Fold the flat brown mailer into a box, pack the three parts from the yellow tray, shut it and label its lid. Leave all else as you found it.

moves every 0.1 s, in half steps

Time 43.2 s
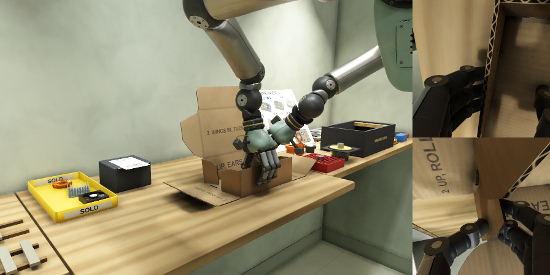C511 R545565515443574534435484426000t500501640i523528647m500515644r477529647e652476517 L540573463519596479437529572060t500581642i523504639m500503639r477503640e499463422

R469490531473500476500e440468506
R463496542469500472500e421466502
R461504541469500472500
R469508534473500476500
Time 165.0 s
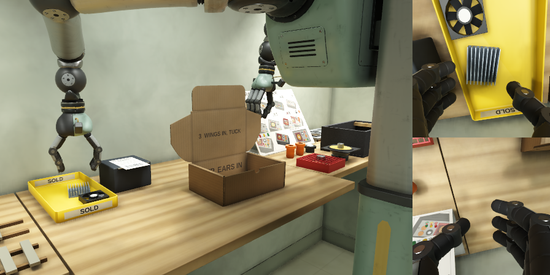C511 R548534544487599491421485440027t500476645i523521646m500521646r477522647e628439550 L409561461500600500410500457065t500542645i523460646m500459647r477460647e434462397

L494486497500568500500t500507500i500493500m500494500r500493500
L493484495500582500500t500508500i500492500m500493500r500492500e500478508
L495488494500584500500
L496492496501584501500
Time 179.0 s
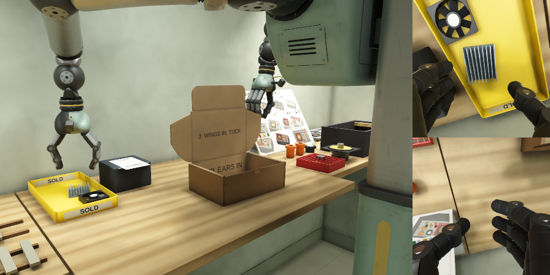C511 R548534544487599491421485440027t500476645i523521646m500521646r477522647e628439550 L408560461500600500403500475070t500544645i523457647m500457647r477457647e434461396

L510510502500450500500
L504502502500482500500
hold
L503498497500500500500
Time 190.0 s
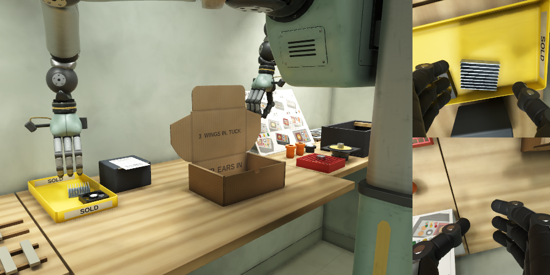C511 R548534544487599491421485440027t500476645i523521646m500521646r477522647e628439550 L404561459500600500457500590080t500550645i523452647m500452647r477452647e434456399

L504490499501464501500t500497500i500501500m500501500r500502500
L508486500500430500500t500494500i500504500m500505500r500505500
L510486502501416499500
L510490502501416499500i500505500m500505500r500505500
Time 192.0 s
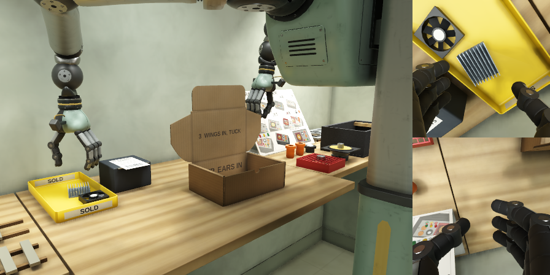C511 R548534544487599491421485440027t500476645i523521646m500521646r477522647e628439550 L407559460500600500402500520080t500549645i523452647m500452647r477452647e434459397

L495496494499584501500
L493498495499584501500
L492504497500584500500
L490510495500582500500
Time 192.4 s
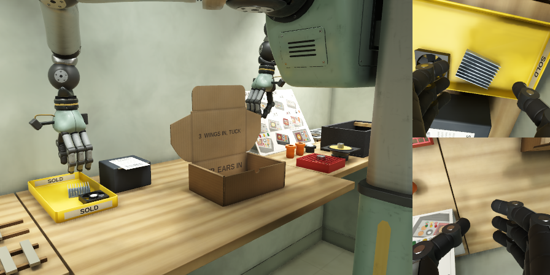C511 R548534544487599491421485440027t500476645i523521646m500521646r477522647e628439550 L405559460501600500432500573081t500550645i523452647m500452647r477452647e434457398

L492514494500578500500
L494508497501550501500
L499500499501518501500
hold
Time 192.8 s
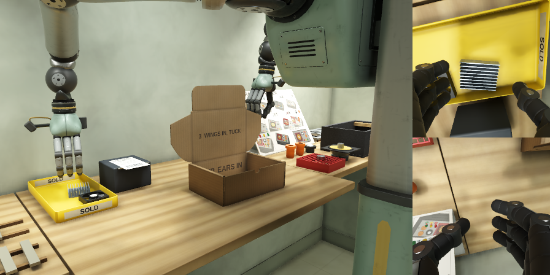C511 R548534544487599491421485440027t500476645i523521646m500521646r477522647e628439550 L404561459500600500457500590081t500550645i523452647m500452647r477452647e434457398

hold
L507492499500464500500t500497500i500502500m500501500r500502500
L510488499500430500500t500498500i500501500m500501500r500501500
L510486499500418500500t500492500i500503500m500503500r500503500e500502500
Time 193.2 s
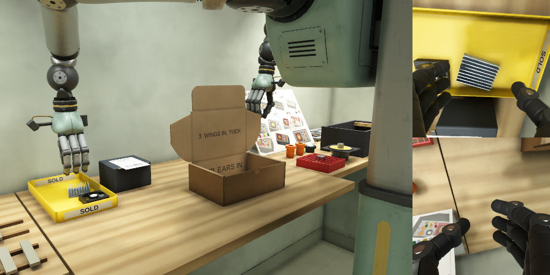C511 R548534544487599491421485440027t500476645i523521646m500521646r477522647e628439550 L404560459500600500436500576079t500549645i523453647m500452647r477453647e434457397

L510490499500416500500t500499500i500501500m500501500r500501500
L511492501501416499500t500499500i500501500m500501500r500501500
L511496501501416499500t500492500i500506500m500505500r500506500
L511498501500416500500t500501500i500501500m500501500r500501500
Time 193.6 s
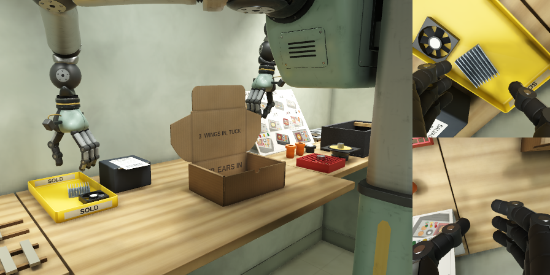C511 R548534544487599491421484440027t500476645i523521646m500521646r477522647e628439550 L407558460500600500401500517071t500543645i523456647m500455647r477456647e434459396

L513504499500416500500t500497500i500503500m500503500r500503500
L516510499500416500500t500504500i500498500m500499500r500498500
L514514501501422499500r500499500
L508508500501452499500
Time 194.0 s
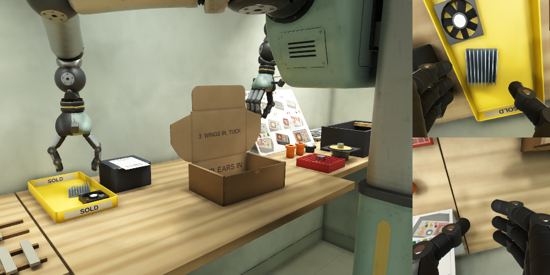C511 R548534544487599491421484440027t500476645i523521646m500521646r477522647e628439550 L409561460500600500408500460073t500546645i523456647m500455647r477456647e434463395

L504502499500480500500
hold
hold
L497492497500536500500t500502500i500498500m500498500r500498500e500486508
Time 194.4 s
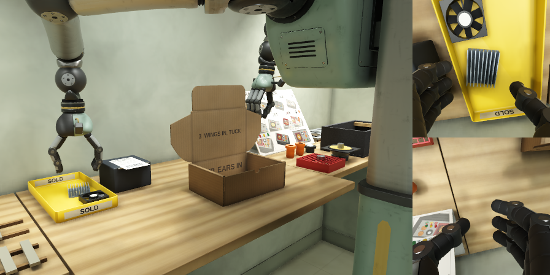C511 R548534544487599491421485440027t500476645i523521646m500521646r477522647e628439550 L409561460500600500409500459074t500546645i523455647m500455647r477456647e434463395

L494486497500570500500t500504500i500496500m500497500r500496500
L493484498500582500500m500497500
L494490497499582501500i500498500
L494492497499582501500
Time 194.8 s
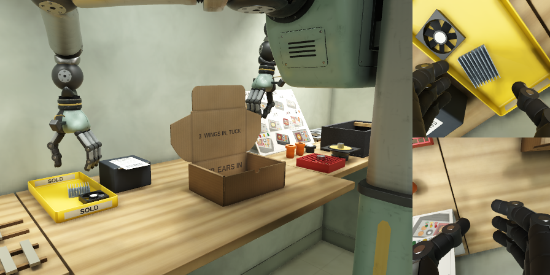C511 R548534544487599491421485440027t500476645i523521646m500521646r477522647e628439550 L407559459500600500402500519080t500550645i523452647m500452647r477452647e434460396

L493494498500584500500
L492498497500582500500
L490504495500584500500e499486514
L489510497501584501500
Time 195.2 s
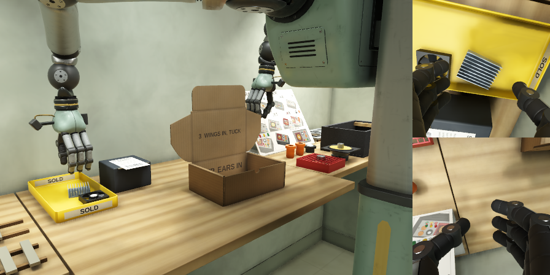C511 R548534544487599491421485440027t500476645i523521646m500521646r477522647e628439550 L405559459500600500431500573080t500550645i523452647m500452647r477452647e434457397

L492512497501576501500
L496508498500548500500
hold
hold
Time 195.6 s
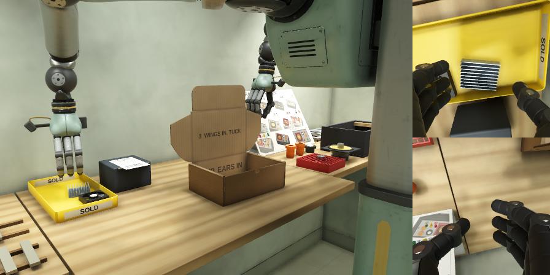C511 R548534544487599491421485440027t500476645i523521646m500521646r477522647e628439550 L404561459501600500455500589080t500550645i523452647m500452647r477452647e434456398

L503498497
L503498497500494500500t500497500i500502500m500501500r500502500
L504494499500466500500i500501500r500501500
L507488502500434500500t500489499i500505500m500505500r500505500
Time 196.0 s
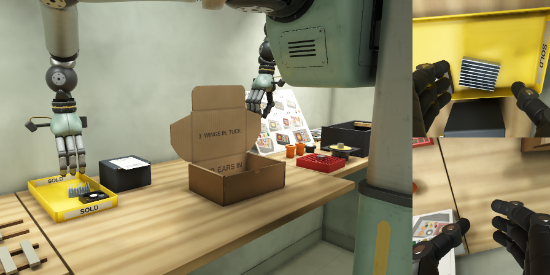C511 R548534544487599491421485440027t500476645i523521646m500521646r477522647e628439550 L404561459501600500446500584078t500548645i523453647m500452647r477453647e434457398

L510486502500418500500t500498500i500502500m500502500r500502500
L511488501500418500500t500494500i500504500m500504500r500504500
L510492502500418500500t500503500i500500499m500500499r500500499
L508496503500416500500i500499500m500500499r500499500e500506508
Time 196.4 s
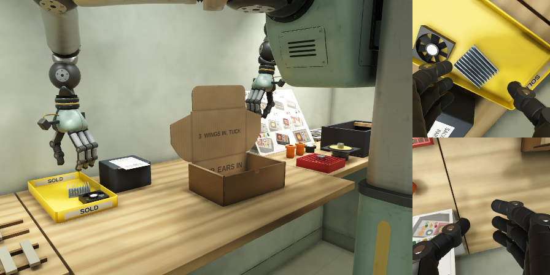C511 R548534544487599491421485440027t500476645i523521646m500521646r477522647e628439550 L406558460500600500407500538070t500543645i523456647m500456647r477456647e434459396

L511500503500416500500i500499500m500499500r500499500
L513502505500416500500
L513510502500418500500e501508510
L511514503501422499500e501504510
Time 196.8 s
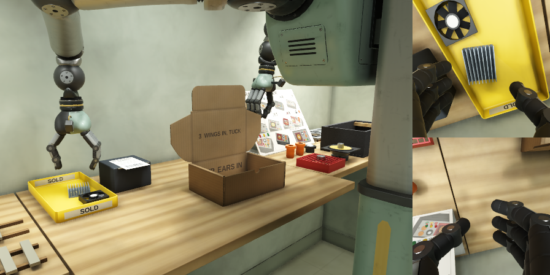C511 R548534544487599491421485440027t500476645i523521646m500521646r477522647e628439550 L408560461500600500403500477074t500546645i523455646m500455646r477455646e434461397

L508510503503450500500
L504502499500482500500
hold
hold
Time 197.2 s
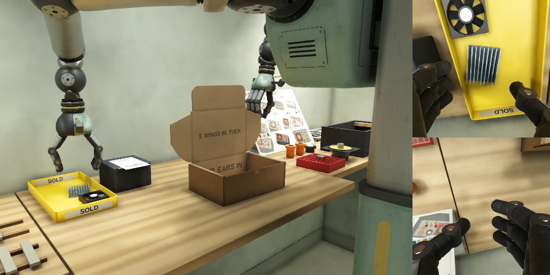C511 R548534544487599491421485440027t500476645i523521646m500521646r477522647e628439550 L409561461500600500411500455074t500546645i523455646m500455647r477455646e434461397

L500492497500536500500t500502500i500499500m500499500r500499500
L496488496500570500500t500504500i500497500m500497500r500497500
L493486495500584500500
L493488495500584503500
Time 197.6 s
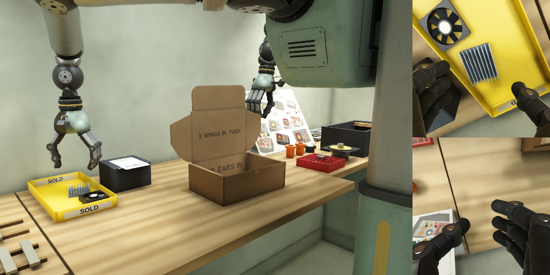C511 R548534544487599491421485440027t500476645i523521646m500521646r477522647e628439550 L407559461500600500400500502079t500549645i523453646m500453647r477453646e434459397

L493492495500586503500e504480510
L495496494500584500500i500499500r500499500
L493498495500584500500
L492504494499584501500
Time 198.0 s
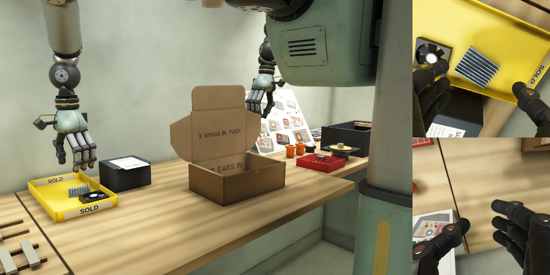C511 R548534544487599491421485440027t500476645i523521646m500521646r477522647e628439550 L406559460500600500421500561080t500550645i523452646m500452647r477452646e434455398

L489508494499584501500
L490512495500578500500
L496508496500550500500
L500502497
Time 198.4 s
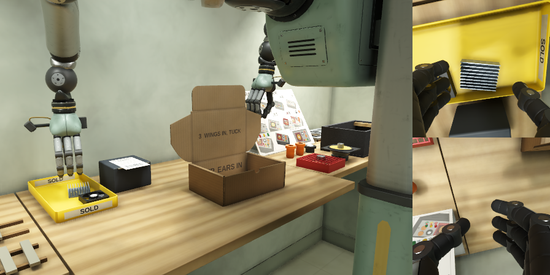C511 R548534544487599491421485440027t500476645i523521646m500521646r477522647e628439550 L404561459500600500455500589080t500550645i523452646m500452647r477452646e434455399

hold
hold
L504492499500466500500t500496500i500504500m500504500r500504500
L508486500500432500500t500495500i500505500m500505500r500505500
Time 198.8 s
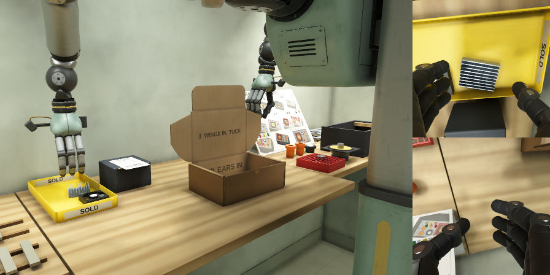C511 R548534544487599491421485440027t500476645i523521646m500521646r477522647e628439550 L404560459500600500441500581077t500549645i523453646m500454647r477453646e434455399

L510486502500416500500i500505500m500505500r500505500e497504497
L510490502500416500500t500497500i500505500m500505500r500505500e499508501
L510492502501418499500t500498500e500510500
L510494502501416499500t500498500e497510500
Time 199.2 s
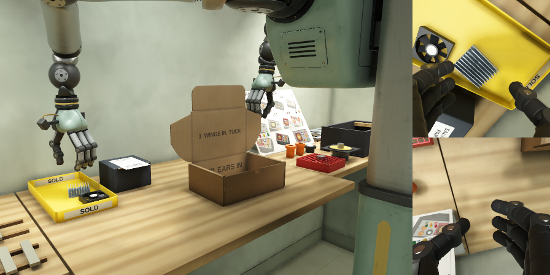C511 R548534544487599491421484440027t500476645i523521646m500521646r477522647e628439550 L406558460500600500405500531069t500545645i523459646m500459647r477459646e434456397

L511500501500416500500t500499500i500501500m500501500r500501500e500514503
L513504502500418500500t500494500i500503500m500503500r500503500e497516506
L513512502500418500500t500499500i500501500m500501500r500501500e498520507
L513514505500422500500t500497500i500502500m500501500r500502500e502520509
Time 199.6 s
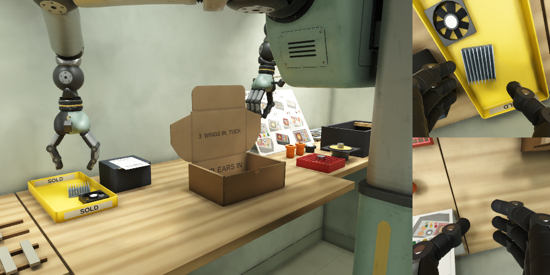C511 R548534544487599491421485440027t500476645i523521646m500521646r477522647e628439550 L408560460500600500405500470064t500542645i523460647m500460647r477460646e434459397

L508508500500450500500t500499500i500499500m500499500r500499500
L504500499t500499500
Lt500501500
Lt500501500
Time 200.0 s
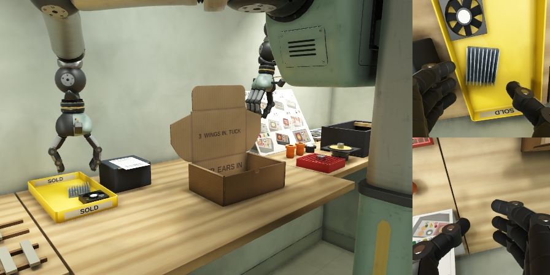C511 R548534544487599491421485440027t500476645i523521646m500521646r477522647e628439550 L409561461500600500410500457064t500542645i523460646m500460647r477460646e434461397

L500496500500506500500t500502500i500498500m500498500r500498500
L499492499500534500500t500505500i500495500m500495500r500495500
L497488497500566500500t500508500i500492500m500492500r500492500
L496486496500582500500
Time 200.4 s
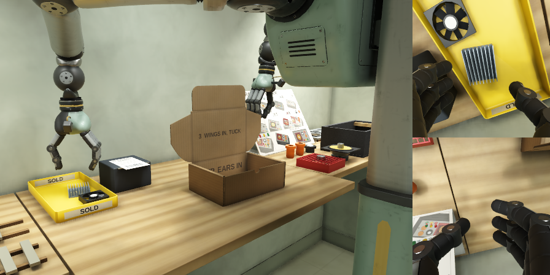C511 R548534544487599491421485440027t500476645i523521646m500521646r477522647e628439550 L408560460500600500401500489075t500547645i523454647m500454647r477454647e434460397

L495488494500584500500
L493490495501584501500e501482510
Re497504503 L494496497500584500500e502482511
L493500495499584501500
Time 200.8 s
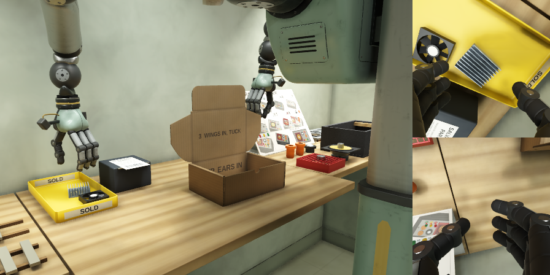C511 R548534544487599491421484440027t500476645i523521646m500521646r477522647e627439550 L406558460501600500409500542080t500550645i523452647m500452647r477452647e434456398

L492506494499584501500
L492506497501584501500
L492514494500578500500
L496508496500548500500
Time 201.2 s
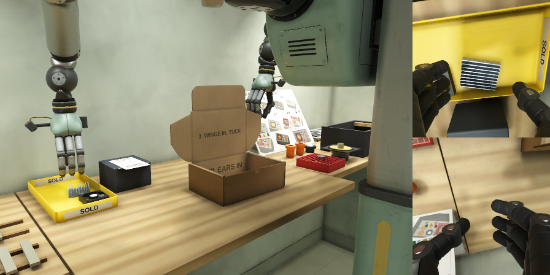C511 R548534544487599491421485440027t500476645i523521646m500521646r477522647e628440550 L404561459501600500455500589080t500550645i523452647m500452647r477452646e434455399

hold
hold
hold
L504492499500466500500t500497500i500503500m500503500r500503500
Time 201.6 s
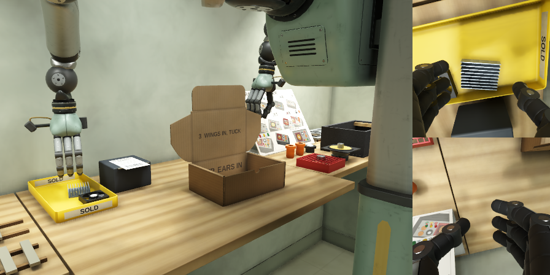C511 R548534544487599491421485440027t500476645i523521646m500521646r477522647e628440550 L404561459501600500457500590080t500550645i523452646m500452647r477452646e434455399

L507486502500430500500t500493500
L510486502500418500500t500498500i500501500m500501500r500501500e499506499
L511490501500414500500t500498500i500502500m500501500r500502500e497504500
L510492502500414500500t500492500i500505500m500505500r500505500
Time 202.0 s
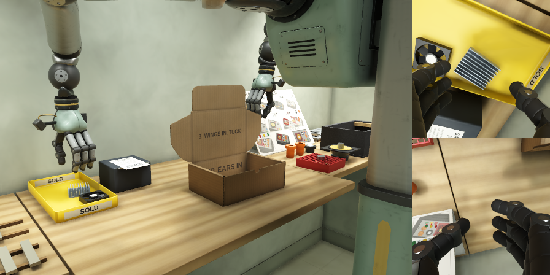C511 R548534544487599491421484440027t500476645i523521646m500521646r477522647e628440550 L406558460500600500411500546074t500546645i523454646m500454647r477454646e434456398

L510494502500416500500t500502500i500501500m500501500r500501500
L510500502500418500500t500494500i500504500m500504500r500504500
L511504503500416500500t500503500i500499500m500498500r500499500
L514510503501414499500
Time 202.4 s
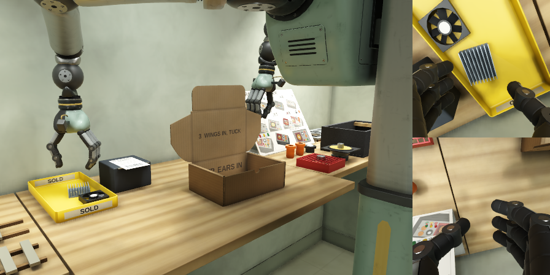C511 R548534544487599491421485440027t500476645i523521646m500521646r477522647e628440550 L408559461500600500401500485070t500544645i523457646m500456647r477457646e434459397

L514514503501422499500i500498500m500498500r500498500
L508510500500450500500
hold
Lt500501500
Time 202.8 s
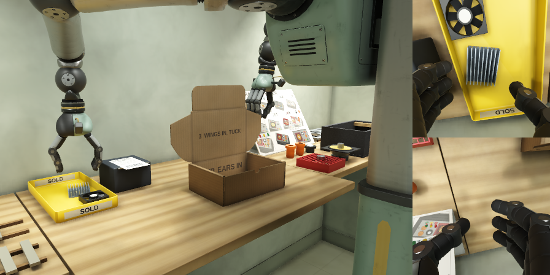C511 R548534544487599491421485440027t500476645i523521646m500521646r477522647e628440550 L409561461500600500410500457073t500546645i523455646m500455647r477456646e434462397

hold
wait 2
L499492499500534500500t500504500i500497500m500497500r500496500e501488507
Re494500500 L496486496500570500500i500496500m500496500e500480506
L495484494500584500500e500482506
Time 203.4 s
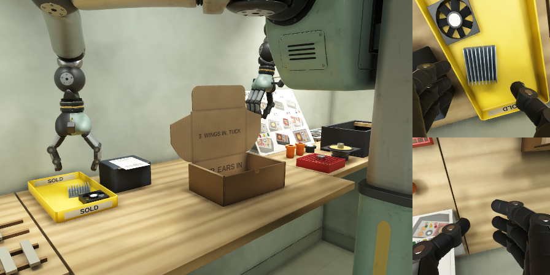C511 R548534544487599491421485440027t500476645i523521646m500521646r477522647e628440550 L408560461500600500402500481077t500548645i523453647m500453647r477453647e434460397

L493488495501584501500e500482506
L495496494499584501500
L494494497499584501500
L492500497500582500500
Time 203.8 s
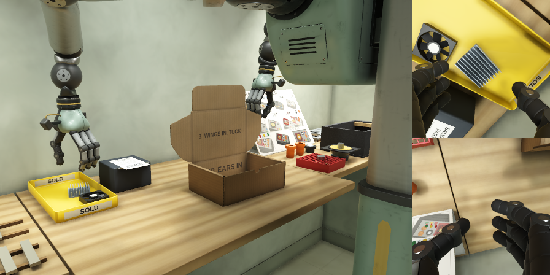C511 R548534544487599491421485440027t500476645i523521646m500521646r477522647e628439550 L406558460500600500410500543080t500550645i523452647m500452647r477452646e434456398

L490502495500582500500
L492508494500584500500
L490512495501578501500
L493510495501550501500
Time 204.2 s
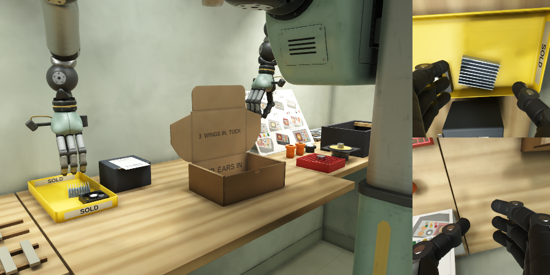C511 R548534544487599491421485440027t500476645i523521646m500521646r477522647e628439550 L404560459500600500450500587080t500550645i523452647m500452647r477452646e434455399

hold
hold
hold
L507492499500464500500t500497500i500503500m500503500r500503500
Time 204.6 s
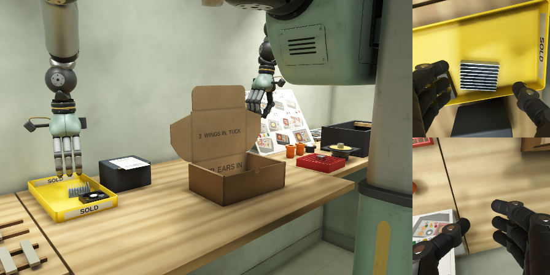C511 R548534544487599491421485440027t500476645i523521646m500521646r477522647e628439550 L404561459500600501457500590080t500550645i523452646m500452647r477452646e434455399

L510486502500430500500t500493500
L510486502500418500500t500498500i500501500m500501500r500501500
L510488502500418500500t500498500i500502500m500501500r500502500
L511492501501416499500t500492499i500505500m500505500r500505500
